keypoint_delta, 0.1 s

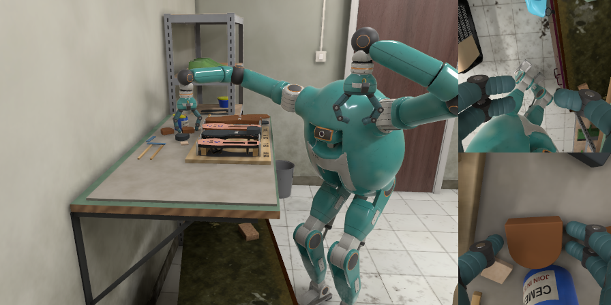R -196 433 1609, 0 100 0, -96 0 -27, 65, tips 0 -42 146, 12 40 146, -12 40 147. L 372 267 1028, 0 100 0, -98 0 21, 35, tips 0 27 130, 12 -26 131, -12 -26 131. Base. Camera 466, 0 33 95, 100 1 0

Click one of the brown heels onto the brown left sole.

R500501501491500497510500502t500504500i500496500m500496500 Lt500500500i500501500m500501500 B500500500
